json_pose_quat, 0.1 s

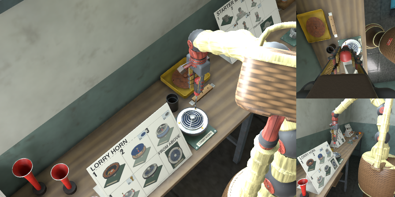R 561 68 254, 0 0 -100, -97 -25 0, 30. Base. Camera -312 505 1552, 56 -14 -82, -34 -94 -7
{"arm": {"position": [0.561, 0.068, 0.254], "rotation": [0.001, -0.790, 0.613, -0.001], "gripper": 0.030}, "base": [0.000, 0.000, 0.000]}

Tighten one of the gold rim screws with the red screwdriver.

{"arm": {"rotation": [0.001, -0.910, 0.415, 0.000], "gripper": 0.000}}
